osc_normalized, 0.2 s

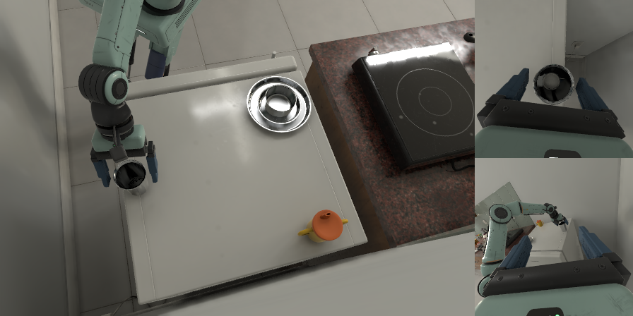R 244 -65 320, 40 91 -7, 89 -41 -20, 94. L 476 452 77, 38 29 -88, 61 -79 0, 94. Camera 576 733 768, -36 -14 -92, -51 86 7

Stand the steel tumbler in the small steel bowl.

[0.000, 0.000, 0.000, 0.000, 0.000, 0.000, -1.00, 0.000, 0.000, 0.000, 0.000, 0.000, 0.000, -0.14]
